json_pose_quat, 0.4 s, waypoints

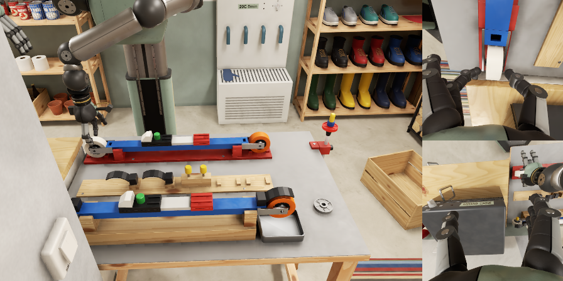R 504 -320 450, 0 0 -100, 0 100 0, 126, tips 0 -75 145, 23 74 147, 0 74 147, -23 74 147. L 474 -137 97, 0 1 -100, 100 -1 0, 43, tips 0 32 144, 23 -92 137, 0 -29 146, -23 -94 136. Base. Camera 1441 266 768, -81 3 -59, 4 100 -2
{"right": {"position": [0.504, -0.320, 0.450], "rotation": [0.001, 0.000, -1.000, -0.001], "gripper": 0.126, "thumb": [0.000, -0.075, 0.145], "index": [0.023, 0.074, 0.147], "middle": [0.000, 0.074, 0.147], "ring": [-0.023, 0.074, 0.147]}, "left": {"position": [0.474, -0.137, 0.097], "rotation": [0.002, -0.711, -0.703, -0.004], "gripper": 0.043, "thumb": [0.000, 0.032, 0.144], "index": [0.023, -0.092, 0.137], "middle": [0.000, -0.029, 0.146], "ring": [-0.023, -0.094, 0.136]}, "base": [0.000, 0.000, 0.000]}

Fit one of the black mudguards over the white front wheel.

{"right": {"position": [0.503, -0.319, 0.450], "rotation": [0.001, 0.000, -1.000, 0.000]}, "left": {"position": [0.521, -0.093, 0.127], "rotation": [0.009, -0.713, -0.701, -0.009], "gripper": 0.049, "thumb": [0.000, 0.035, 0.145], "index": [0.023, -0.101, 0.130], "middle": [0.000, -0.033, 0.147], "ring": [-0.023, -0.101, 0.130]}}
